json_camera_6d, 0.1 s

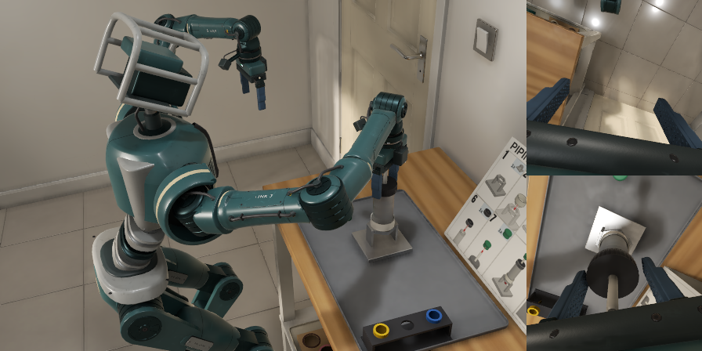R 290 22 1366, 8 82 57, 61 -49 62, 70. L -28 -229 1678, 8 81 58, -40 -50 77, 110. Base. Camera 1805, -8 -81 -58
{"right": {"position": [0.290, 0.022, 1.366], "rotation": [-0.786, -0.303, 0.538, 0.613, -0.489, 0.620], "gripper": 0.070}, "left": {"position": [-0.028, -0.229, 1.678], "rotation": [-0.913, 0.293, -0.284, -0.400, -0.504, 0.765], "gripper": 0.110}, "base": [0.000, 0.000, 0.000]}

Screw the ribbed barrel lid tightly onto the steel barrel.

{"right": {"position": [0.290, 0.022, 1.366], "rotation": [-0.794, -0.297, 0.531, 0.604, -0.492, 0.627], "gripper": 0.070}, "left": {"position": [-0.028, -0.229, 1.678], "rotation": [-0.913, 0.293, -0.284, -0.400, -0.504, 0.765], "gripper": 0.110}, "base": [0.000, 0.000, 0.000]}
